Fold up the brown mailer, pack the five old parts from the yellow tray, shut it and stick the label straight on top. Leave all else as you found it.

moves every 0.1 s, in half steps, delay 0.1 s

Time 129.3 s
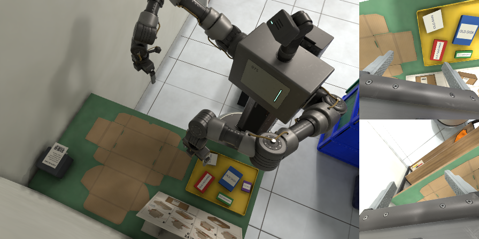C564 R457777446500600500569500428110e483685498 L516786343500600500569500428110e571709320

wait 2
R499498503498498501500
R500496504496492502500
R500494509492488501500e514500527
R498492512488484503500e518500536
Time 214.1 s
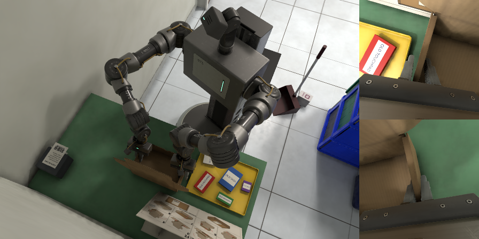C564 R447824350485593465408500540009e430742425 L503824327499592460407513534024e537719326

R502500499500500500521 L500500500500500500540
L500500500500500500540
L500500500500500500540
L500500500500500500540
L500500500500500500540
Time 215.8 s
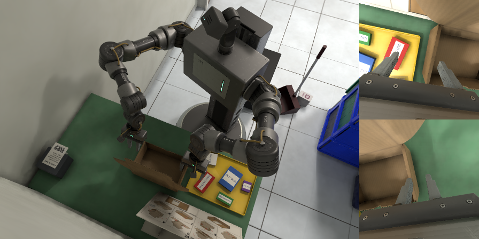C564 R442801363486594468408500539030e425723438 L517805326484597483412494546090e575708312

R466482567 L612524493537512484500
R478490540 L611530495536512478500e605558470
L609536496531512476500e580558478
R499500503 L610538498526514474500
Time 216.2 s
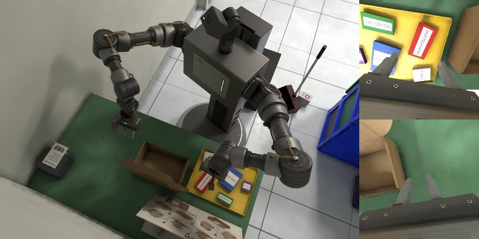C564 R436798372487594468408500540030e420721448 L540811326496600508415492552090e598719306

L610536498517520473500
L595530498510520478500
L572522499506516484500
L543514499502510490500
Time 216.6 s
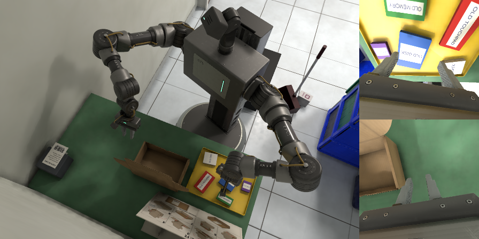C564 R437798372487594468408500539030e420721447 L559817326512598517421499562090e606724306

L519506498
L504502498499502498500
L500500500
hold
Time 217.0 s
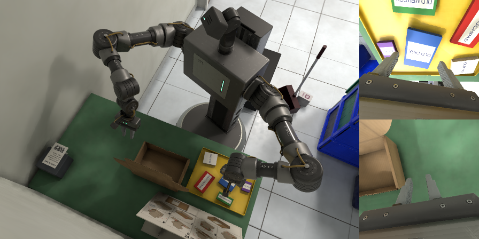C564 R437798372487594468408500539030e420721447 L561818326514597517423500564090e606724305

hold
L501510502
L501522502
L502534504
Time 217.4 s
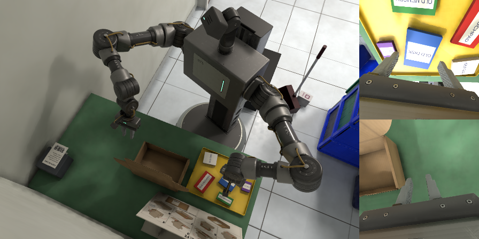C564 R437798372487594468408500539030e420721447 L561820326514597517423500564090e606726305

L501538502
L501534502
L500526500500500500500e492508497
L500514500
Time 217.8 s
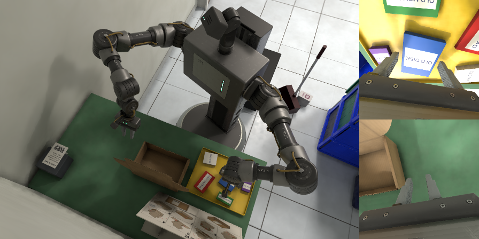C564 R437799372487594468408500539030e420721447 L562827326515597517423500564090e604729304

hold
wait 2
L500500500500500500478
hold
hold
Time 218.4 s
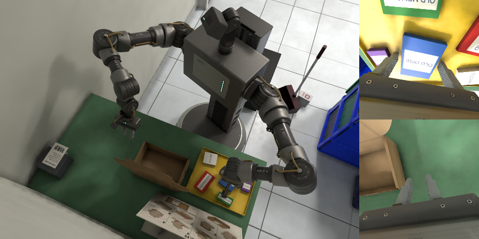C564 R437798372487594468408500539030e420721447 L562827326515597517423500564089e603729304

L501500502
hold
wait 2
L500500500500500500490
L500490500
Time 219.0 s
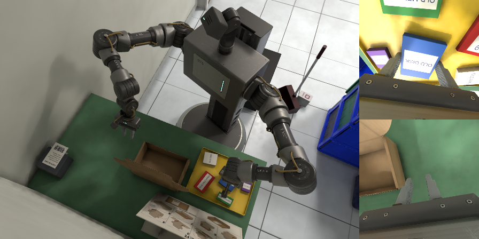C564 R437798372487594468408500539030e420721447 L562827326515597517423500564075e603729304

L500474500
L492450501500504500500
L481426506498510501500
L455422513493522505500
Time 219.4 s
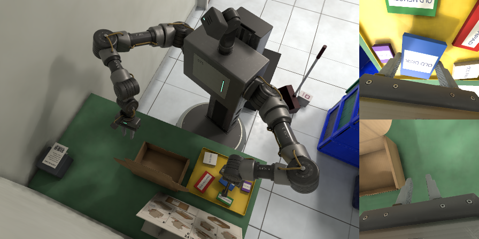C564 R437798372487594468408500539030e420721447 L560818326514598516425500566075e604724305

L424438522491536508500
L402456525490548511500e406448515
L392464523490552513500e402454521
L390466522492554512500e406460524
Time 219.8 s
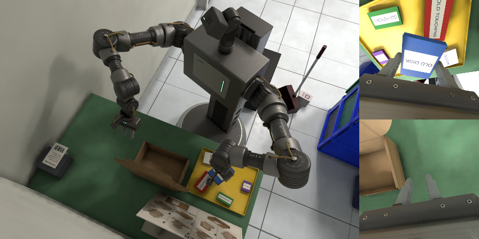C564 R436799372487594468408500540030e420721447 L542808330511599505448501586075e587713308

L392468523497554508500e404466529
L393470525499556503500e398470536
L391474526501556497500e391474545
L389480524502556490500e381480556
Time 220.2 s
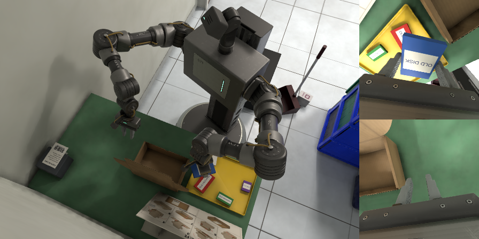C564 R437799372487594468408500539030e420721447 L520802335510600500485501599075e566707315

L387486521503558486500e373486568
L389498516501556487500e372496577
L387508510499554487500
L402516506498544490500
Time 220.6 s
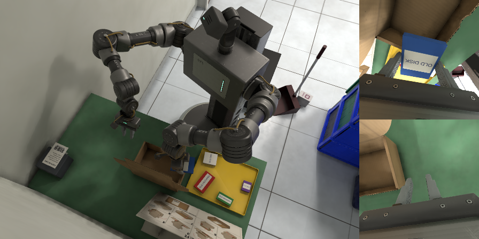C564 R437798372487594468408500540030e420721447 L497801338519598496524499597075e539706330

L426516501497532493500
L458512499497520497500
L484504498
hold
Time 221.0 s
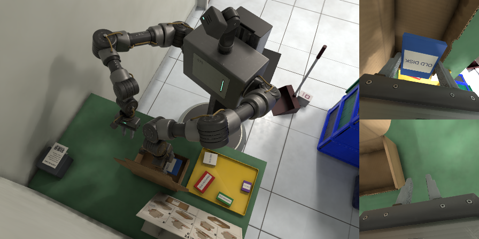C564 R436799372487594468408500539030e420721447 L486803338521597491540499592075e528709339

L502498499
hold
L500502500
L500516500
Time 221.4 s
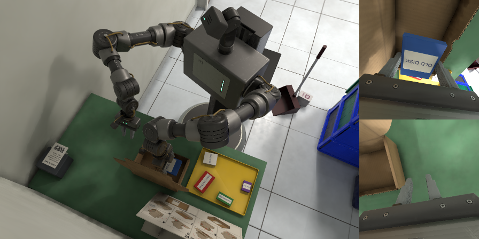C564 R436799372487594468408500539030e420721447 L486803338521597491540500592075e528709339

L502536499
L502566499
L500586500
L500586500
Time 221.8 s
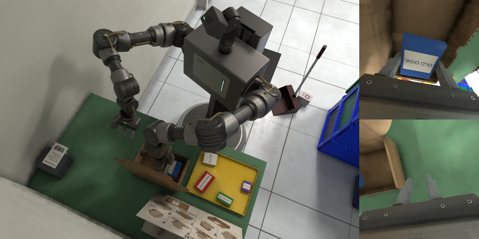C564 R437798372487594468408500539030e420721447 L486815338521597491540500592075e526717337

L500574500
L502552499
L500534500
L500514500
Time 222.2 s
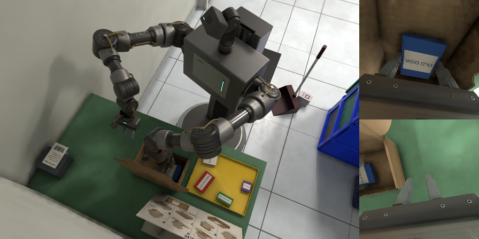C564 R437798372487594468408500539030e420721447 L486827338521597491540500592075e523726336

L500504500
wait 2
L500502500500500500510
L500502500500500500509
hold
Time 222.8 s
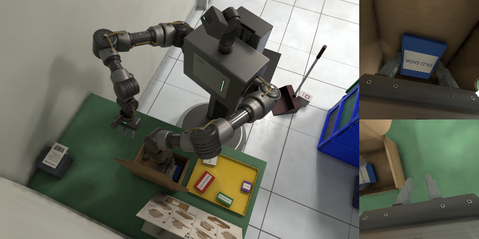C564 R437798372487594468408500539030e420721447 L486828338521597491540500592079e523726336

hold
L500488500
L502468499
L500440500
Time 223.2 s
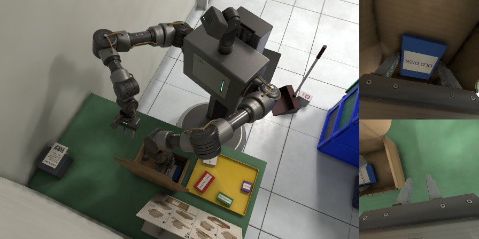C564 R437799372487594468408500539030e420721447 L486827337521597491540500592084e524724336

L501414502
L509398500498494501500
L525400502491482504500e540424502
L551426497486462513500e567438473
